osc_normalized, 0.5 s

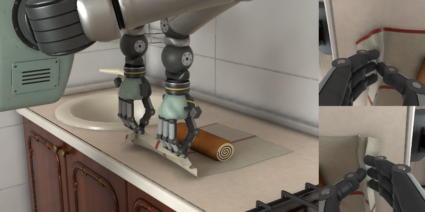R 406 -100 64, -1 -1 -100, -100 -1 1, 0, tips 0 -18 144, 23 -4 145, 0 0 146, -23 -1 145. L 406 107 69, -1 0 -100, 100 1 -1, 0, tips 0 16 143, 23 3 145, 0 0 147, -23 4 144. Base. Camera -284 -1121 519, 51 82 -27, 84 -54 -2

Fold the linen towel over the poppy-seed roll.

[0.047, 0.000, 0.064, 0.000, 0.000, 0.000, 1.00, 0.000, 0.000, 0.000, 0.000, 0.000, 0.000, 0.000, 0.000, 0.000, 0.000, 0.000, 0.000, 0.045, 0.001, 0.066, 0.000, 0.000, 0.000, 1.00, 0.000, 0.000, 0.000, 0.000, 0.000, 0.000, 0.000, 0.000, 0.000, 0.000, 0.000, 0.000, 0.000, 0.000, 0.000]
